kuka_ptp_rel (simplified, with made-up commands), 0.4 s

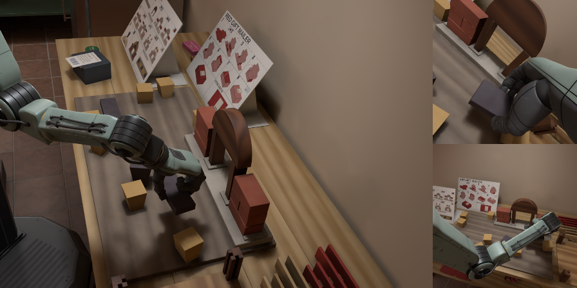R joints 3 17 92 31 -87 -53, 624 83 142, 0 0 -100, 59 81 0, 48, tips 20 21 149, 31 88 150, 8 89 150, -13 49 71. Torso joints 765. Base. Camera 941 -586 926, -25 73 -64, 90 41 12

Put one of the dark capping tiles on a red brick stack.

PTP_REL {A1 -1.53, A2 9.60, A3 -3.75, A4 -2.19, A5 -2.36, A6 6.80}
GRIP(33.6)
SET_ring({ring_x 0.0, ring_y 0.8, ring_z -1.9})
